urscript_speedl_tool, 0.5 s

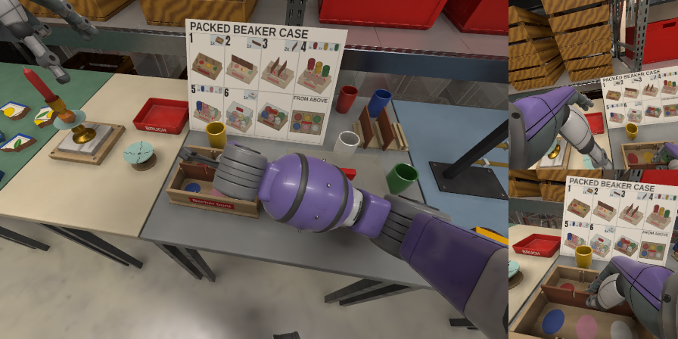R -85 436 312, -44 89 11, 33 4 94, 1, tips 14 38 125, 24 52 126, 6 56 126, -10 43 56. L -265 156 331, 38 92 10, 11 6 -99, 96, tips 15 12 123, 23 -106 124, 6 -106 125, -10 -40 66. Base. Head -10 54. Camera 498, 0 81 59, 100 0 0

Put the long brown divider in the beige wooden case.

speedl(in_tool([0.000, 0.000, 0.001, 0.00, 0.00, 0.00]), a=5) # right
rq_move(216) # right
set_thumb([-0.001, -0.019, 0.000]) # right
set_index([-0.001, 0.020, 0.001]) # right
set_middle([0.000, 0.016, 0.000]) # right
set_ring([0.000, -0.001, 0.007]) # right
speedl(in_tool([0.000, 0.000, 0.000, 0.00, 0.00, 0.00]), a=5) # left
rq_move(0) # left
set_thumb([0.000, 0.000, 0.000]) # left
set_index([0.000, 0.000, 0.000]) # left
set_middle([0.000, 0.000, 0.000]) # left
set_ring([0.000, 0.000, 0.000]) # left
set_base([0.000, 0.000, 0.000])
set_head([0.00, 0.00])
